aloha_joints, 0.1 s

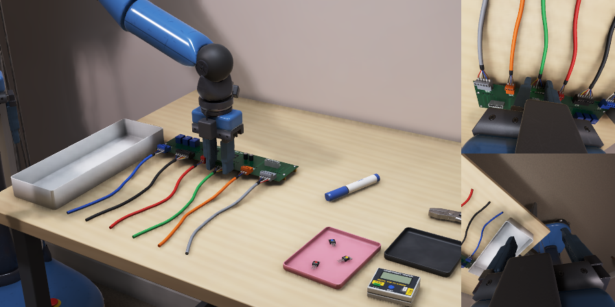R joints -31 29 74 0 -102 31, 527 59 164, 0 0 -100, 0 -100 0, 94. L joints 32 36 36 -1 -72 -85, 527 505 25, -1 1 -100, -80 -61 0, 30. Torso joints 792. Camera 1897 73 723, -86 29 -42, 33 94 -4
[0.562, 0.627, 0.626, -0.021, -1.255, -1.476, 0.32, -0.544, 0.500, 1.284, 0.000, -1.785, 0.546, 1.00, 0.792]

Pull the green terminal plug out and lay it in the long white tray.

[0.537, 0.628, 0.631, 0.002, -1.258, -1.461, 0.17, -0.541, 0.499, 1.286, 0.001, -1.785, 0.543, 1.00, 0.792]
